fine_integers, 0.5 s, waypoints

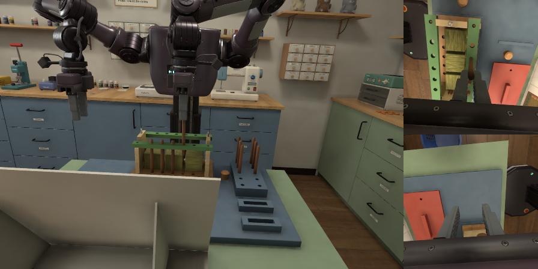R 460 -276 214, 0 0 -100, -100 0 0, 36. L 485 34 234, -1 0 -100, 100 -1 -1, 9. Base. Camera 1146 89 409, -94 0 -33, -2 100 5
45970,-27638,21369,-22212,22189,-12,3644,48504,3383,23364,-22275,-22112,94,859,0,0,0

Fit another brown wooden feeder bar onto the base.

45994,-27637,21349,-22233,22182,-26,3644,48533,3422,16938,-22288,-22138,81,0,2,8,2
